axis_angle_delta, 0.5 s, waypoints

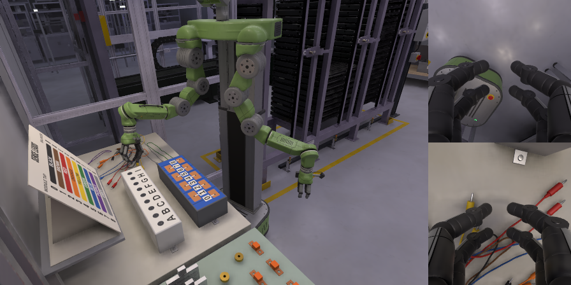R 542 -217 897, 22 11 -97, 97 -11 21, 18, tips 18 -16 147, 18 17 147, -18 16 146, -18 -17 147. L 10 487 667, 0 0 -100, 89 46 0, 26, tips 18 21 147, 18 -21 147, -18 -21 147, -18 21 147. Base. Camera 1078 839 1586, -65 -58 -49, -64 76 -6

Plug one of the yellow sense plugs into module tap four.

right position: -2.1 -0.8 -0.6; rotation: 1.00 0.05 0.07 34.2; gripper: 1.8; index: 0.0 0.0 0.0; middle: 0.0 0.0 0.0; ring: 0.0 0.0 0.0
left position: 0.0 0.0 0.0; gripper: 2.6; thumb: 0.0 0.0 0.0; index: 0.0 0.0 0.0; middle: 0.0 0.0 0.0; ring: 0.0 -0.1 0.0
base: 0.0 0.0 0.0
